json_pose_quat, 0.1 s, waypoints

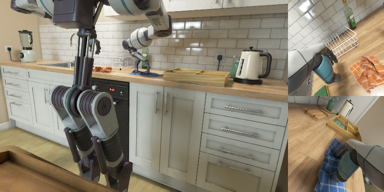R 704 129 931, 0 -1 -100, -1 -100 1, 71, tips 21 13 153, 30 104 155, 6 104 154. L 659 594 1072, 0 1 -100, -100 0 0, 45, tips 22 -25 153, 30 -91 154, 5 -91 155. Base. Camera -654 -606 1128, 86 45 -25, 47 -88 3
{"right": {"position": [0.704, 0.129, 0.931], "rotation": [0.004, 1.000, -0.007, 0.000], "gripper": 0.071, "thumb": [0.021, 0.013, 0.153], "index": [0.030, 0.104, 0.155], "middle": [0.006, 0.104, 0.154]}, "left": {"position": [0.659, 0.594, 1.072], "rotation": [0.002, -0.707, 0.707, 0.003], "gripper": 0.045, "thumb": [0.022, -0.025, 0.153], "index": [0.030, -0.091, 0.154], "middle": [0.005, -0.091, 0.155]}, "base": [0.000, 0.000, 0.000]}

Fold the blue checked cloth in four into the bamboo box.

{"right": {"position": [0.704, 0.129, 0.929], "rotation": [0.008, 1.000, -0.004, -0.003], "gripper": 0.102, "thumb": [0.022, -0.006, 0.153], "index": [0.030, 0.120, 0.154], "middle": [0.006, 0.121, 0.154]}, "left": {"position": [0.660, 0.593, 1.073], "gripper": 0.046, "index": [0.030, -0.090, 0.155], "middle": [0.005, -0.091, 0.154]}}
